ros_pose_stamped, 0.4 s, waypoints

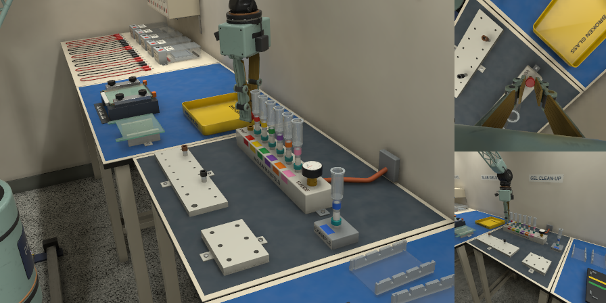R 778 -27 107, 0 -1 -100, 84 54 0, 26. Base. Camera 307 -1204 600, 29 85 -44, 93 -35 -7
pose: {position: {x: 0.7779, y: -0.0268, z: 0.1070}, orientation: {x: 0.482, y: 0.876, z: -0.002, w: 0.002}}
gripper: {position: 0.0264}
base: {forward: 0.0000, left: 0.0000, turn_left: 0.000}

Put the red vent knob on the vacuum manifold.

pose: {position: {x: 0.7780, y: -0.0268, z: 0.1031}, orientation: {x: 0.482, y: 0.876, z: -0.001, w: 0.003}}
gripper: {position: 0.0207}
base: {forward: 0.0000, left: -0.0001, turn_left: 0.000}
